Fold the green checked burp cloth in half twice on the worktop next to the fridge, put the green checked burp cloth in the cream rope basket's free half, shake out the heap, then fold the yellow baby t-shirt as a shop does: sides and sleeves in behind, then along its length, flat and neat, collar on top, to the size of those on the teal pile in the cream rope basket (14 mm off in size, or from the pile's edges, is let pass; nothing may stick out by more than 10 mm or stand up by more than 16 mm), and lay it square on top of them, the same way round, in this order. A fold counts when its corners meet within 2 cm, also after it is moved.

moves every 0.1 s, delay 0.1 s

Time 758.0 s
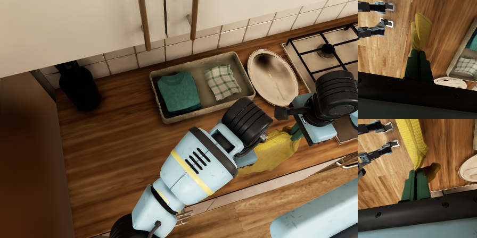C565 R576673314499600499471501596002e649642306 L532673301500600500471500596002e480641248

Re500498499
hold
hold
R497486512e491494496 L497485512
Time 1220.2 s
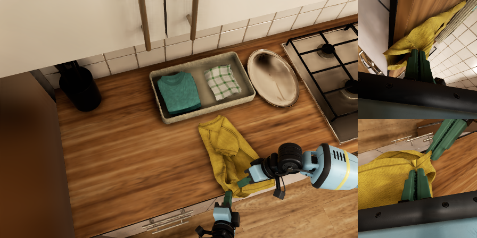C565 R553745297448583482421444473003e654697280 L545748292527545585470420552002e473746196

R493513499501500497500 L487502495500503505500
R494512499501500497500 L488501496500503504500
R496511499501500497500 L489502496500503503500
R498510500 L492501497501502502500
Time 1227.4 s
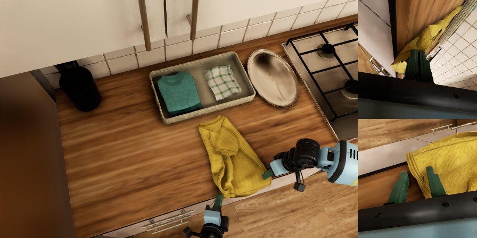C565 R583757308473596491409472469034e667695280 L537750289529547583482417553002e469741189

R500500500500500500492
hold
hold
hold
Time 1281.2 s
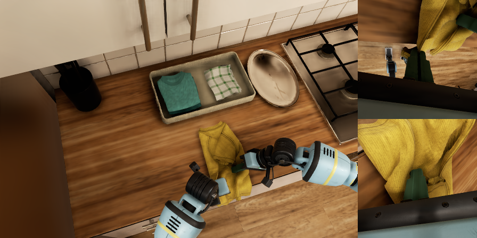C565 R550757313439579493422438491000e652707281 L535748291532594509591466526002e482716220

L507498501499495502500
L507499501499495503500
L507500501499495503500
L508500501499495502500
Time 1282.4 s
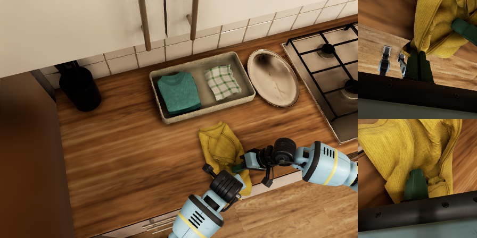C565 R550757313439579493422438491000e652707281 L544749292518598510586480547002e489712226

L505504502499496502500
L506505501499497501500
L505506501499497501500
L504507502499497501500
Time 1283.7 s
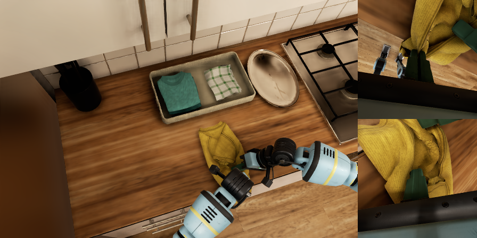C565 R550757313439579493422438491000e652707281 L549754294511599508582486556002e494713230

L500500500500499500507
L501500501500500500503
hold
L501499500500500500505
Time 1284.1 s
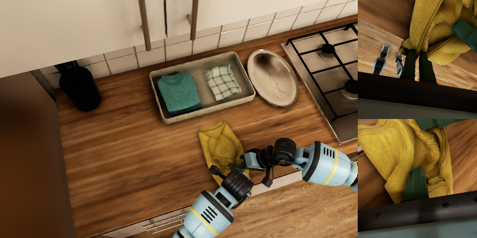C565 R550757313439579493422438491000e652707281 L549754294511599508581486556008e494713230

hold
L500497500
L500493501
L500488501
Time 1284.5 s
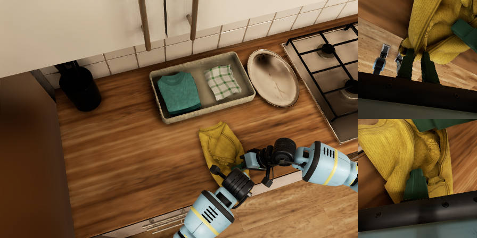C565 R550757313439579493422438491000e652707281 L549753294511599508581486556016e494713230

L501484500500500499500
L500482500501500497500
L496483499504499494500
R500500500 L492485497507499491503
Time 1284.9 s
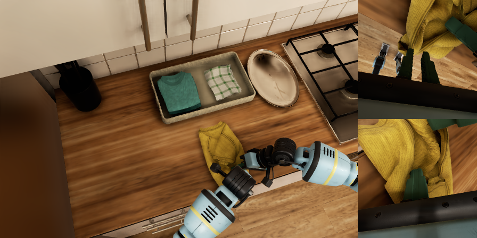C565 R550757313439579493422438491000e652707281 L549747294513599509581484556016e494710230

R500496500 L487488494508498490500
R500490500 L484489492508498489504
R500484500 L482491490507498489500
R500481500 L482493490507498489506
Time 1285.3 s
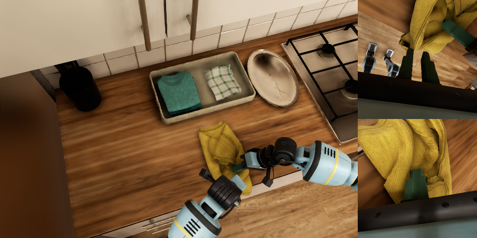C565 R551755313439579492422438491000e652706281 L544741291527594521576466555016e483712222

R501483500 L484496491508498489500
R502487500500501501510 L485498492508498490500
R505489500500502502506 L486500491508497490500
R509489500500502502500 L487501490508496490505
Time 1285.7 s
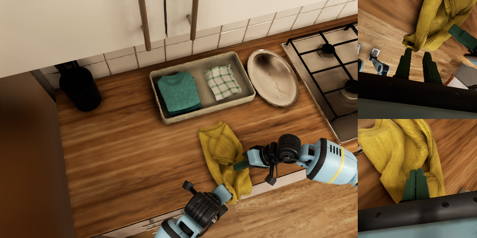C565 R551748313439579493422438491008e653702281 L537739287541585532567448552022e473717209

R512490500500502501497 L487502490508497490500
R514490500500502501500 L487503490508497491500
R517492501500502501500 L487504490507497491500
R519492501500502501500 L490504491506497492503
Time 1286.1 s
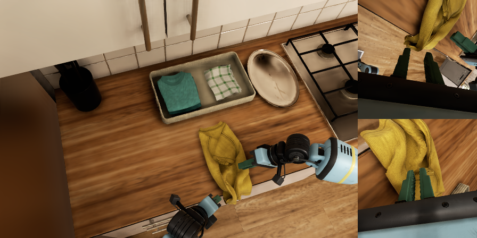C565 R556744313437577495423436494009e660699281 L531740283551574545556432548027e466723194

R522493500500502501505 L493505493505498494500
R524494500500501501500 L495504495504499496500
R527495500499501501500 L497502498
R528496500499502502500
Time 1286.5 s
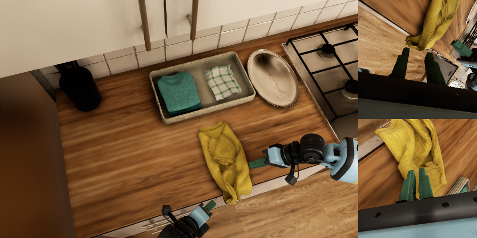C565 R565741313435576497424435496008e670698280 L527741280556565552547424544030e463725184

R527497500
R525498499500501501500
R519499499500501500505
R513500500500501500500
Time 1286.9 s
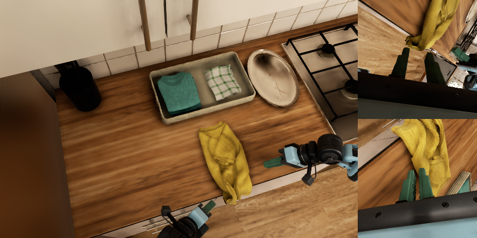C565 R577739313433575498425433498008e683698278 L527741280556564552547423544030e463726184

R506500500
R502500500
R500500500500500500497
hold
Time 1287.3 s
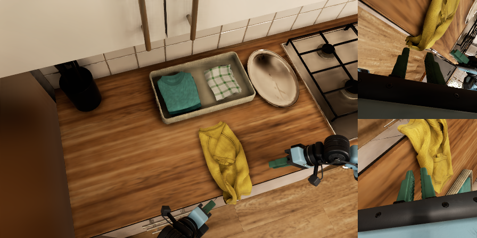C565 R581739313433575499425433498013e686698277 L527741280556564552547423544030e463726184

hold
hold
hold
B504501500
B517502500
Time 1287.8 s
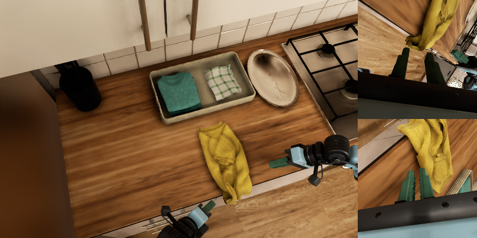C565 R581739313433575499425433499010e686698277 L527741280556564552547423544030e463725184

B532504500
B543506501
B545507501
B537506501
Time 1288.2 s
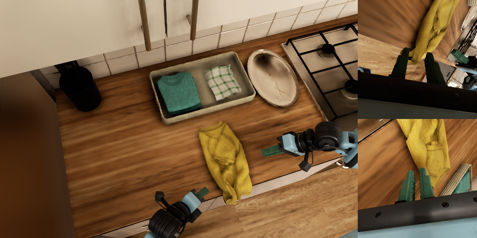C565 R574739327433575499425433499010e681698289 L520742293556564552547424544030e458725195

B523504500
hold
hold
hold
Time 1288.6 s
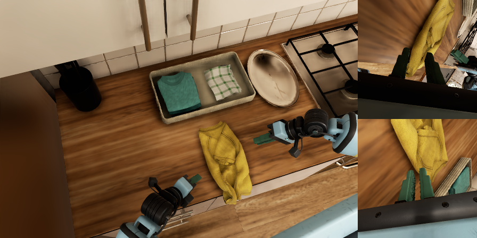C565 R570739335433575499425433498010e676698299 L516742301556564552547423544030e453726205

hold
hold
hold
hold
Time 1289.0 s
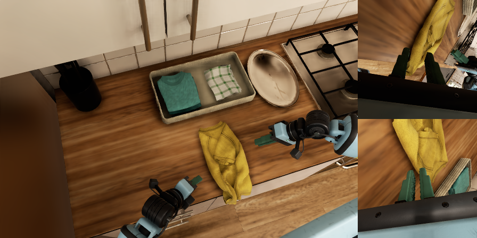C565 R571739334433575499425433498010e676698298 L517741301556564552547423544030e453726204

L503497506499497501495
L505495515497495502492
L508493523496492503491
L510493528495490504500
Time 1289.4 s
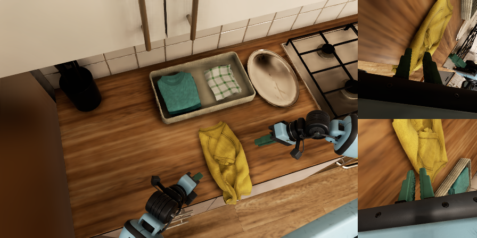C565 R571739334433575499425433498010e676698298 L518740305552567553546426549016e454725208

L511494529495489505493
L510496529495489505500
L510498529496490504497
L510500530496492503500
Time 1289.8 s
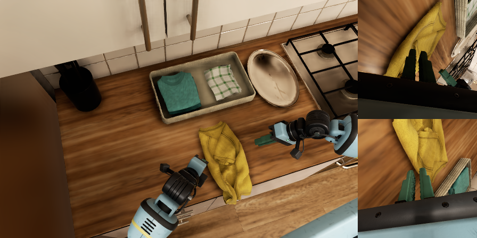C565 R571739334433575499425433498010e676698299 L523738317539574555542433561001e460722224

L511502531498495502500
L513504532
L513507533
L513509534
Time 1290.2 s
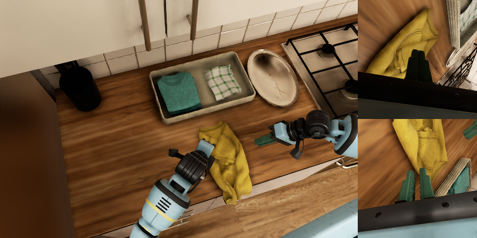C565 R571739334433575499425433498010e676698298 L528739331533577555540436565000e469720237

L513511533
L512513531
L509515527
L506517522
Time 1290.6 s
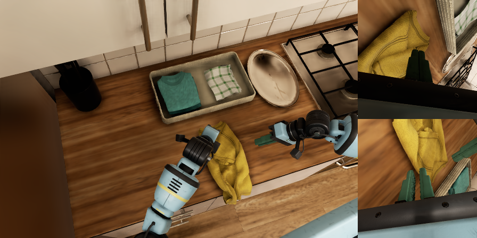C565 R571739334433575499425433498010e676698299 L534744346533577555540436565000e480721247

L504519516
L502520510
L501517506
L500513503
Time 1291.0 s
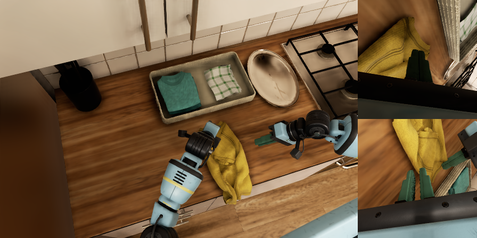C565 R571739334433575499425433498010e676698299 L535752352533577555540436565000e486724252

L501507501
L500503500
L500500500
hold
hold
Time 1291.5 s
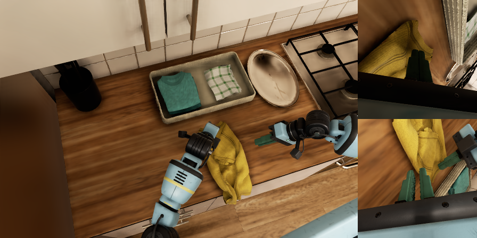C565 R571739334433575499425433498010e676698299 L535755352533576555540435565000e487726252

hold
L500500500
L500501500
hold
L500502500
L500502500
hold
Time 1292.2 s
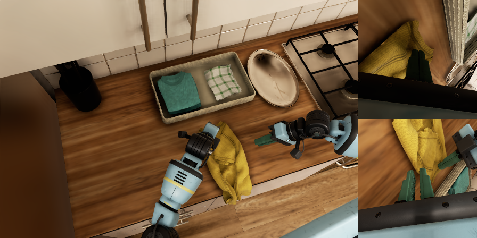C565 R571739334433575499425433498010e676698299 L535756352533576555540435565000e487726252

L500501500
L500502500
hold
L500501500
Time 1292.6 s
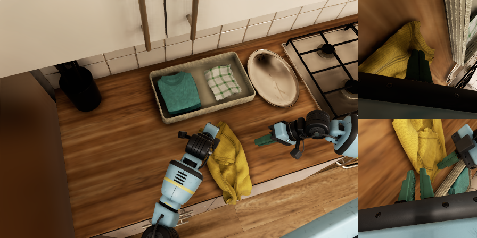C565 R571739334433575499425433498010e676698299 L536756352533576555540435565000e487727252

L500501500
L500502500
hold
L500501500
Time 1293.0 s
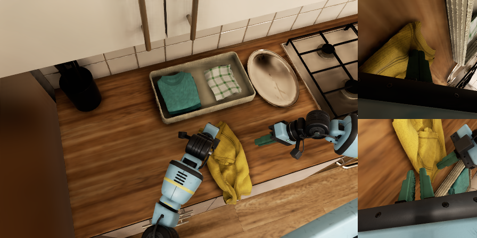C565 R571739334433575499425433498010e676698299 L536757352533576555540435565000e487727252

L500502500
hold
L500502500
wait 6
L500502502
L500502504
L499502506
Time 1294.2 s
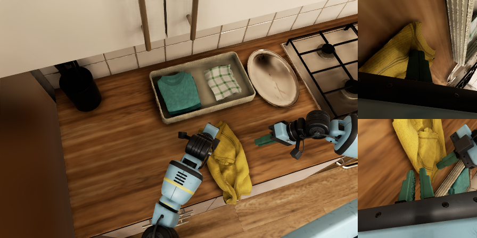C565 R571739334433575499425433498010e676698299 L535757352533576555540435565000e487727252

L499501507
L499501508
L499502508
L499502508
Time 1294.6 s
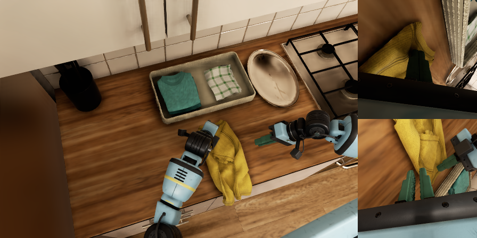C565 R571739334433575499425433498010e676698299 L535757355534576555540435565000e489727253

L498501508
L499501508
L499502508
L499502508
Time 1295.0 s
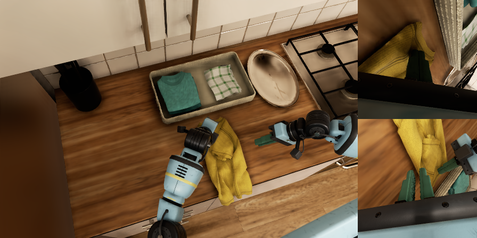C565 R571739334433575499425433498010e676698299 L535757358534576555540435565000e492726255

L499502507
L499502507
L498502508
L499502508
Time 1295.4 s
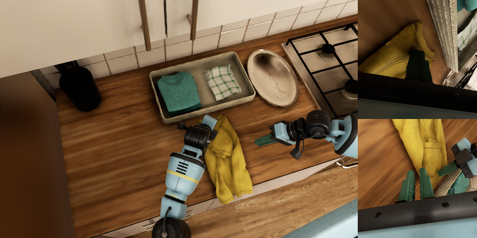C565 R571739334433575499425433498010e676698299 L534757361534576555540435565000e496725257

L499502507
L499502505
L499501503
L499501502
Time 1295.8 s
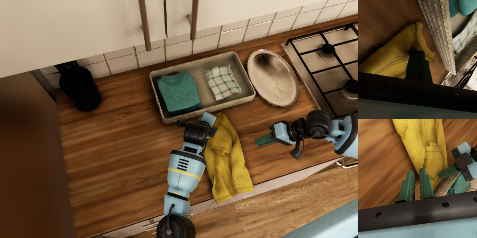C565 R571739334433575499425433498010e676698299 L534757364534576555540435565000e499724259

hold
hold
hold
L500494500
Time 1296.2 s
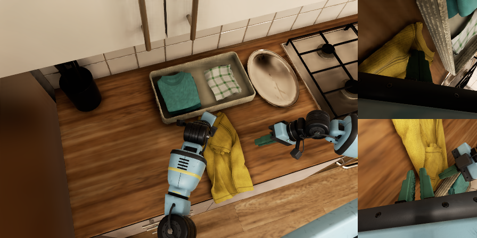C565 R571739334433575499425433498010e676698299 L534757364533576555540435565000e499724259

L499487499
L498481498500502500500
L496481496499504500500
L493482493499506500500
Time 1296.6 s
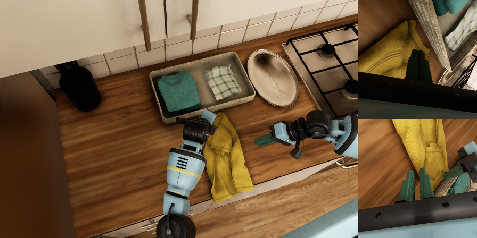C565 R571739334433575499425433498010e676698299 L533751364534577554541436565000e499722259

L491486490499508500500
L487487488499509501500
L483489486499509501500
L479491483499509500500
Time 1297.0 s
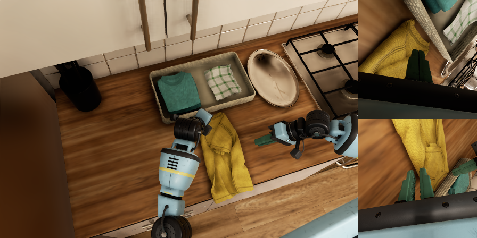C565 R571739334433575499425433498010e676698298 L529746360539578549548437561000e495718258

L476493481499509500500
L475495481499508501500
L477497483499507501500
L482499486499505500500
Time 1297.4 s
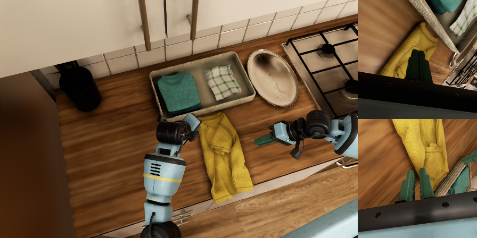C565 R571739334433575499425433498010e676698298 L518742351545579543557438554000e488718253

L488500490499504500500
L493500495500502500500
hold
hold
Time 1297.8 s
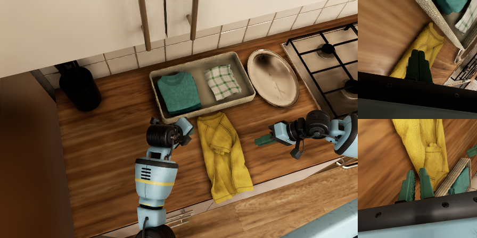C565 R571739334433575499425433498010e676698298 L513742347547579540560439552000e484718251

hold
R497498494500500499503 L506501503500501499500
R493496488500499497506 L512501505501501499500
R489494482500498496500 L517502508502501498500
R487493478500498495503 L519504509502502498500
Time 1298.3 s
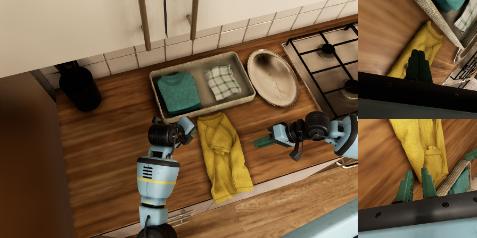C565 R569738331435576499424435498016e675696298 L516742349548578540559438551000e485718252

R485494477500498494500 L520504510502503497500
R485495478500498494504 L518504509502502497500
R484497478500498495500 L516504508503502498500
R484498478500498495503 L515504507503502498500
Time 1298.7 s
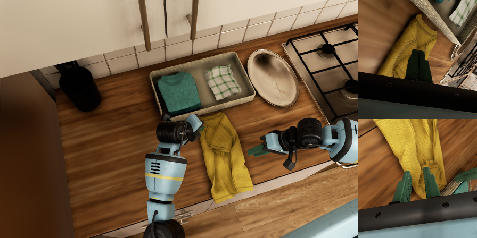C565 R563736322441581497419441496023e669690299 L524744353552575541558434547000e490719255

R483499479501497494500 L513505505502502498500
R482500480501497494500 L510505504501501498500
R481502480501497493500 L509505503
R481504481501497493505 L507505503
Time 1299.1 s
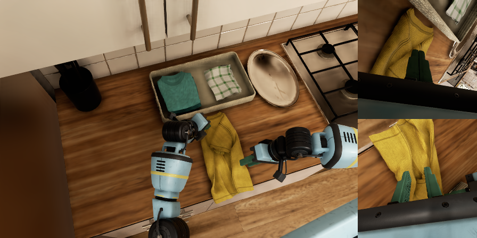C565 R557735313448585496415448492026e660686298 L529745355555572541558431543000e494721257

R481505482501496493500 L506505503
R481506482500496493500e469493496 L506505503
R480507482501496493500 L506506502
R480508483501497493504 L504507501
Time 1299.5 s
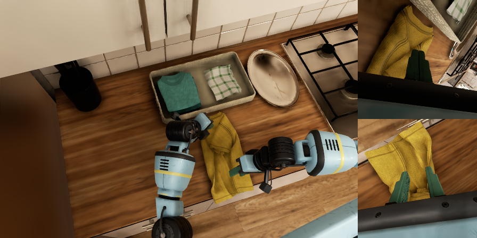C565 R547738304459591494410458486031e647682297 L533748356556572541557431543000e496722258

R480509485501497492500 L503509501
R481509486502497492500 L503509502
R483510487502497492500 L503509502
R486510490501498493500 L502508501
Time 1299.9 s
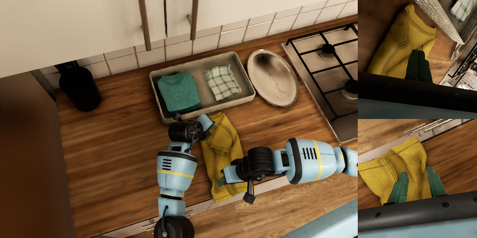C565 R539741297470595494407470481035e632681294 L535751357556572541557431543000e497724258

R490509493501499494500 L501507500
R493507495501499496500 L501505500
L501503500
hold
